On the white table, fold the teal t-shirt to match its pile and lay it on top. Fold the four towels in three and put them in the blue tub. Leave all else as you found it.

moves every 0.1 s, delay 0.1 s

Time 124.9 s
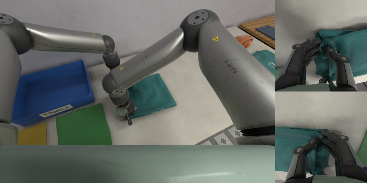C558 R491654313510599504408511462003t500485646i523509647m500507645r477509647e543543326 L477653364510599501599489505008t500516646i523488646m500490646r477487647e418543324 E500558

R497500497m500505501r500503500 L497500498r500498500
R497500497t500499499i500505499m500506501r500504500 L497500498t500502500i500497500m500496501r500497500
R498499498t500498500i500504500m500505501 L497499498t500502500
R498499498t500497500i500504500m500505500r500504500 L498499499t500503500i500496500m500496500r500496500e501496500
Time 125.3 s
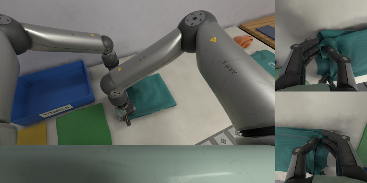C558 R490654312510599504408511462009t500485645i523512646m500512646r477512647e541543325 L476653363510599501599489505014t500517645i523485647m500485647r477485647e416543323 E500558

R497500498m500503500 L498499499t500503500i500497500m500497500e501497500
R497500498t500497500i500504500m500504500r500504500 L498499498i500497500r500497500
R498499498t500497500 L498499498t500502500
R498499497t500497500i500504500m500504500r500504500 L498499498t500503500i500497500m500497500r500497500
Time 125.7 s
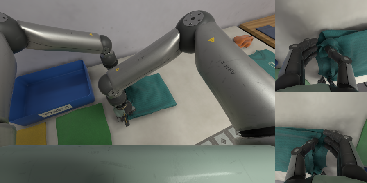C558 R488654312510599504408511461016t500482645i523516646m500516646r477516647e540543325 L474653363511599501599489505020t500520645i523482647m500482647r477482647e416542323 E500558

R498499497t500494500i500506500m500506500r500506500 L497499498t500506500i500494500m500494500r500494500
R499494498t500491500i500509500m500509500r500509500e500494500 L498496499500499501500t500509500i500491500m500491500r500491500
R501486499499500501500i500507500m500507500r500507500e504488500 L499490499500496501500i500493500r500493500
R505479501499500502500t500498500i500501500m500501500r500501500 L501485500500495501500t500501500i500499500m500499500r500499500
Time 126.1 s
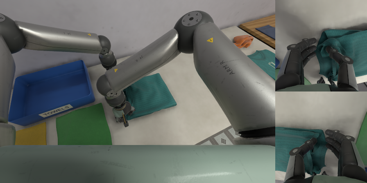C558 R487653311510599504408510461029t500476645i523523646m500523646r477523647e540541325 L473652363510600501599490506032t500526645i523476647m500476647r477475647e415541323 E500558

R512476503t500497500i500502500m500502500r500502500 L501482500499494502500t500502500i500499500m500498500r500499500
R519476506500500502500t500495500i500505500m500505500r500505500 L503480500499494502500t500504500i500496500m500496500r500496500
R524478509499500502500t500496500i500504500m500503500r500504500 L506478502500494502500t500503500i500498500m500498500r500498500
R528480510m500503500 L508478503500494502500i500498500m500498500r500498500
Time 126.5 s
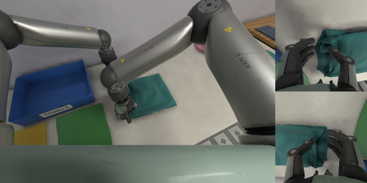C558 R493643313507600503408507461037t500472645i523527646m500527647r477527647e552534326 L473645364508600501599492515039t500529645i523472647m500472647r477472647e416537323 E500558

R532482511499500501500t500496500i500504500m500504500r500504500 L511478504499495502500t500504500i500496500m500496500r500496500
R533485512499500502500t500496500r500504500 L513478504499495502500
R535487513t500499500i500501500m500501500r500501500 L514479505500494502500t500500499i500501500m500501500r500501500
R535490512500500501500t500497500i500502500m500502500r500502500e539490494 L515481506500494502500t500502500i500499500m500499500r500499500
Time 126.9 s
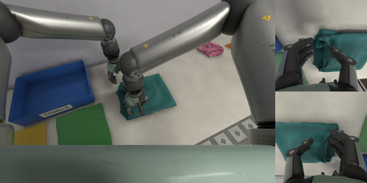C558 R506636319504600502408504461045t500468645i523531646m500531647r477531647e569529325 L478635366505600501597495524046t500532645i523469647m500469647r477469647e421532323 E500558

R533490512499500501500t500498500e538490492 L516483506499494502500i500498500m500499500r500499500
R531491511499500502500r500502500e536494491 L515485505499494502500
R529493510t500499500r500501500 L515487505500495502500t500500499i500500499m500500499r500500499
R525495509500500501500t500499500i500501500m500501500r500501500 L514488505500495502500t500502500i500499500m500498500r500498500
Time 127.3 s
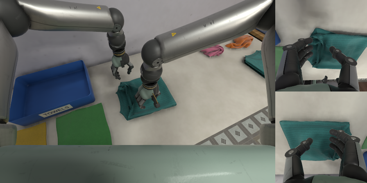C558 R520632324502600501408502461047t500466645i523532646m500532647r477532647e585526321 L484629368502600500595498533047t500533645i523468647m500469647r477468647e429530325 E500558

R521496508499500501500m500501500r500501500 L511491504500494502500
R514496505499500501500 L507494502
L503497500500498500500t500501500
R500499499
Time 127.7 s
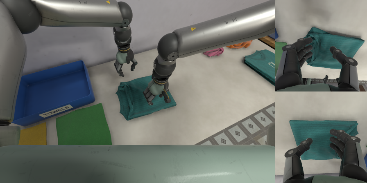C558 R528630327500600500408500461048t500466645i523532646m500532647r477533647e593526319 L488625370500600500592500538049t500534645i523468647m500467647r477467647e434529325 E500558

L498500499500500500500
hold
hold
L500499498 B500499500
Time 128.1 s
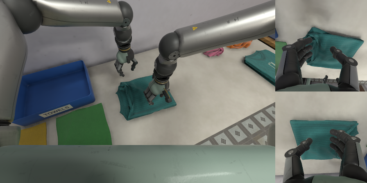C558 R528631327500600500408500461049t500466645i523532646m500533647r477533647e593526319 L488625370500600500592500539050t500535645i523468647m500467647r477467647e434529325 E500558

B503492500
B508480500
B513467500
B517457499
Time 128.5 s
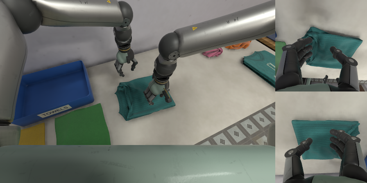C557 R529630328501600500408501461049t500466645i523532646m500533647r477533647e597526321 L489625371501600500592499539050t500535645i523468647m500467647r477467647e439529327 E500558

B520449498
B521445499
R499499498 B522444499
B521447499
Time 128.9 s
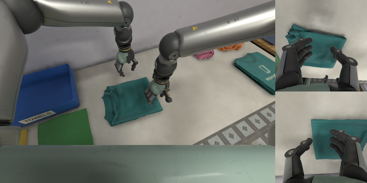C558 R528631327500600500408500461049t500466645i523532646m500533647r477533647e595526320 L488626370500600500592500539050t500535645i523468647m500467647r477467647e437529326 E500558

B518453499
B514462499
B510474499
B506486500
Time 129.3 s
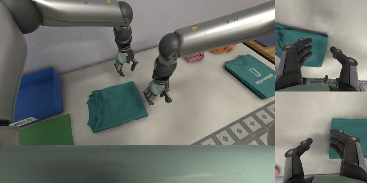C558 R527631327500600500408499461049t500466645i523532646m500533647r477533647e592525319 L488626370499600500592501539050t500535645i523468647m500467647r477467647e433529325 E500558

hold
hold
hold
hold
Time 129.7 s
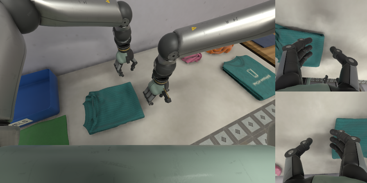C558 R528630327500600500408500461049t500466645i523532646m500533647r477533647e593526319 L488625370500600500592500539050t500535645i523468647m500467647r477467647e434529325 E500558

hold
hold
hold
hold
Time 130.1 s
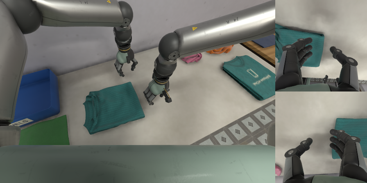C558 R528631327500600500408500461049t500466645i523532646m500533647r477533647e592526319 L488626370500600500592500539050t500535645i523468647m500467647r477467647e433529325 E500558

hold
R499500498 L500500499r500501500
R495502496 L501504498
R490503494500501500500r500499500 L502509497500501500500t500499500i500501500m500501500
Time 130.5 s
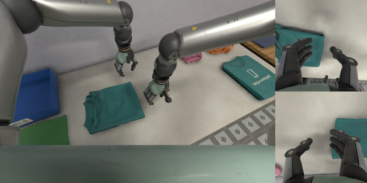C558 R528631327500600500408500461049t500466645i523532646m500533647r477533647e592526319 L489626370500600500592500539050t500535645i523468647m500467647r477467647e434529325 E500558

R486505493 L502512497
R484507491500502500500 L502514498500501500500
R482509490t500501500i500499500m500499500 L503517497500502500500
R481510490500501500500r500499500 L504518497
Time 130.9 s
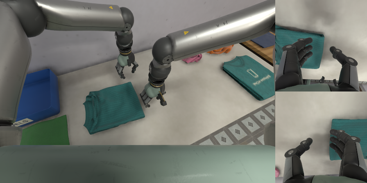C558 R522634324500600499407500463049t500466645i523532646m500533647r477532647e585529322 L490632370500600500593500537049t500534645i523468647m500468647r477468647e436533326 E500558

R482512489t500504500m500498500r500498500 L503519497501501500500t500499500m500501500r500501500
R482514489501501500500t500501500m500499500r500499500 L502520497501501500500i500501500
R484516491501502500500t500503500i500499500m500499500r500498500 L501519497500501500500t500496500i500502500m500502500r500502500
R487517492t500501500m500499500r500499500 L501518498500501500500t500498500i500501500
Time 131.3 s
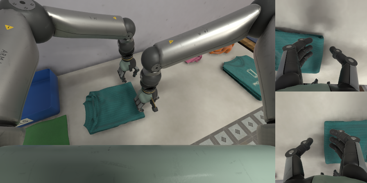C558 R513640320500600500407500465046t500468645i523532646m500531647r477531647e576534325 L491641369500600500593500536048t500534645i523469647m500468647r477468647e437538327 E500558

R490518493500501500500t500500499e486512504 L502517499t500499500
R493517495t500500499i500499500m500499500 L501516498500502500500t500499500
R495515497500501501500t500499500 L500513498i500501500
R498513498t500500501 L500510499
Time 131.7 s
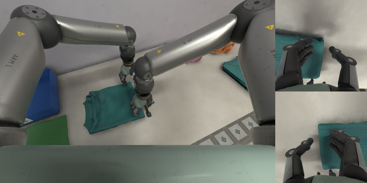C558 R509647318500600500406500466044t500468644i523531646m500531647r477530647e571539327 L491648368500600500594501533045t500532645i523469647m500470647r477469647e439543328 E500558

R500507499500501500500 L500506499
R500502499
hold
hold
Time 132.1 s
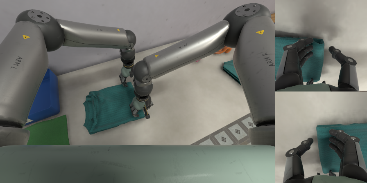C558 R509650317500600500405500467044t500468645i523531646m500530647r477530647e571540327 L491650368500600500594500533044t500531645i523470647m500470647r477470647e439544328 E500558

R500501498 L500501498500501500500
R499503498500500501500 L500503498
R499505499500500502500 L500505497500500501500
R499506499 L499506497500500502500
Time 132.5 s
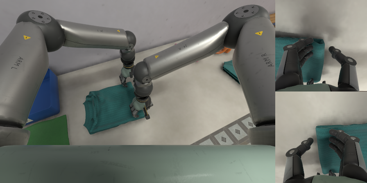C558 R509652317499600500406499467044t500468645i523531646m500530647r477530647e572542327 L491652368499600500594501533044t500531645i523470647m500470647r477470647e439545328 E500558

R499507498499500502500 L499507496499500502500
R499508497 L499507496
R499508498500500502500 L499507497500500502500
R498507498500500502500 L499507497500500502500
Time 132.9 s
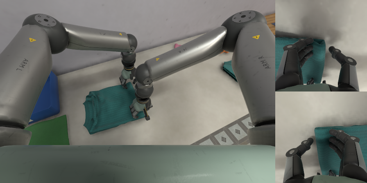C558 R508655317496600499406496467044t500468645i523530646m500530647r477530647e573545327 L491655367496600499594504533044t500531645i523470647m500470647r477470647e441547328 E500558

R499507498 L499507497499500502500
R499506498500500502500 L499506497
R499505499 L500505497500500501500
R499505498499500501500i500500501 L500505497500500501500
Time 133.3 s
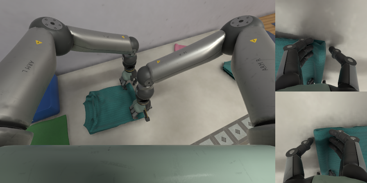C558 R508658317494600499406493467043t500468645i523529646m500530646r477529646e574547327 L490658367494600498594506533043t500531645i523470647m500471646r477470646e443548329 E500558

L499505497
R500504499
R500504499r500502501
Ri500503502m500502501
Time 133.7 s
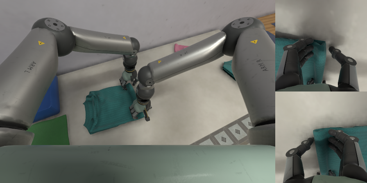C558 R507658317492600497406492467042t500468645i523528646m500529646r477528646e575548328 L490658367493600498594508533043t500531645i523470647m500471646r477471646e444549329 E500558

Rt500502500i500500501m500500501r500500501 Lt500498500i500502500m500500501r500500501
Rt500504499 Lt500497499
R499504498t500502499i500499500r500499500 L499504497t500492498i500504499m500503500r500503500
R499504498t500502499m500499500 Lt500497500i500503500m500502501r500502501
R499504498t500509498i500496500m500496500r500496500 L498504497t500496499m500501500r500501500
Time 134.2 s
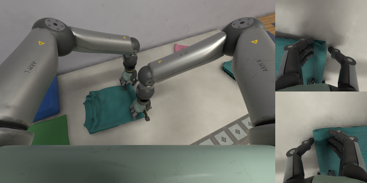C558 R507658317492600497406492467038t500471645i523527646m500527646r477527646e575548328 L490658367493600498594508533036t500527644i523473646m500473646r477473646e444549329 E500558

R499504498t500518495i500492499m500492499r500492499 Lt500490497i500506499m500505499r500506499
R499503498t500525490i500488497m500488497r500488497 Lt500498501i500502500m500501501r500502501
Rt500522491i500488497m500488497r500488497 L499504497t500499501i500503500m500503501r500503501
R501504499t500516494i500489498m500489498r500489498 L499503498t500500502i500503501r500503501
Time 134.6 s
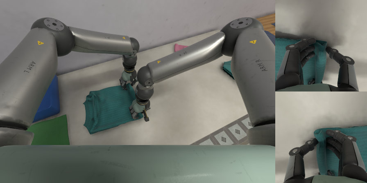C558 R506658316492600497406492467011t500490638i523518644m500518644r477518644e574548328 L490658366493600498594508533030t500523644i523476646m500476645r477476646e444548329 E500558

R501503499t500509498i500492499r500492499 Lm500503501r500503501
R501503499i500493499m500492498r500493499 L499504498t500496500i500505500m500503501r500504501
R501503499t500506499i500493499m500492498r500493499 Lm500503501
R500504499t500507498i500493499m500491498r500493499 L499504498t500495500i500504500m500503501r500504501
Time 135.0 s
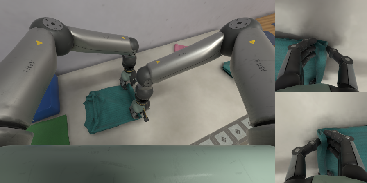C558 R506658316493600498406492467007t500492639i523515644m500517645r477515644e573548328 L489658366493600498594508533026t500522645i523481647m500478646r477479646e443548329 E500558

R500504499t500508497i500492499m500490498r500492498 Li500503500m500504501r500505500
Rt500510496i500492498m500489498r500492498 L500505498t500495500i500504500r500505500
R500504499t500512495i500491498m500489497r500491498 L499505498m500504500r500505500
Ri500491497m500489496r500491497 Lt500494499i500504500m500505500r500505500
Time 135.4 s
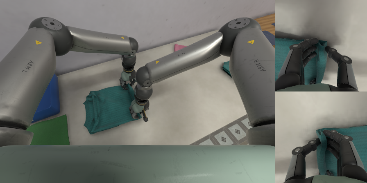C558 R505658316493600498406492467006t500492640i523513644m500516646r477513645e573548328 L488658366493600498594508533022t500520646i523484647m500480646r477481647e443548329 E500558

R500504498t500513494i500491497m500488496r500491497 L499505498t500491497i500504499m500504499r500504499
Ri500491497r500491497 Lt500482492i500508497m500509497r500509497
R499504499 L499505498t500474487i500512495m500514496r500514495
R499504498t500514494
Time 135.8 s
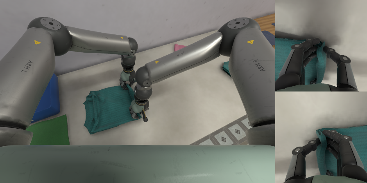C558 R505658316493600498406492467006t500492640i523512644m500515646r477512645e572548328 L488658366493600497594508533008t500509642i523492644m500484645r477486645e442548329 E500558

Rr500491497 L500504498t500484492i500508497m500512497
R499504498 L499504498t500485492
Lr500509497
Lt500484492
Ri500491497 Lr500509497
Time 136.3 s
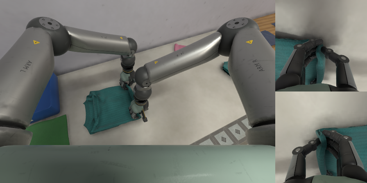C558 R505658316493600498406493467006t500492640i523512644m500516646r477512645e572548328 L488658365493600498594507532006t500507641i523498642m500483645r477488644e441548329 E500558

Lm500513496
hold
Lt500484491i500502499r500510497
Rm500487496
Lm500514496
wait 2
R499497498e496496500 L499497498
R498490498500500499500e495491500 L498489498
R497484497t500515493i500491497r500490497e496486500 L497482498501500498500t500484491i500502500
